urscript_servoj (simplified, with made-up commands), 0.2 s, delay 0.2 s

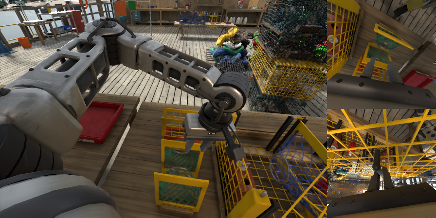R joints 104 109 -100 117 -55 68 107, 337 -362 1077, 37 62 -69, -92 33 -19, 11. L joints 102 37 -105 119 -88 90 -55, 364 148 1008, 2 20 -98, -69 71 13, 36. Torso joints 465. Base. Head 40 38. Camera 106 55 1350, 60 51 -62, 64 -77 0
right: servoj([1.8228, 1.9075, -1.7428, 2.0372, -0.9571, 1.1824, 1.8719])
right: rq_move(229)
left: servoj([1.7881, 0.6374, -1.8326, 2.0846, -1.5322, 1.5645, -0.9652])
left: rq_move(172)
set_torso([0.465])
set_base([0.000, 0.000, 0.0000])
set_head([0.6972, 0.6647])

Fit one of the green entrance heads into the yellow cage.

right: servoj([1.8236, 1.9101, -1.7413, 2.0384, -0.9554, 1.1833, 1.8710])
right: rq_move(254)
left: servoj([1.7396, 0.6361, -1.8047, 2.1148, -1.4984, 1.5469, -1.7089])
set_torso([0.466])
set_base([0.000, 0.000, 0.0005])
set_head([0.6951, 0.6645])
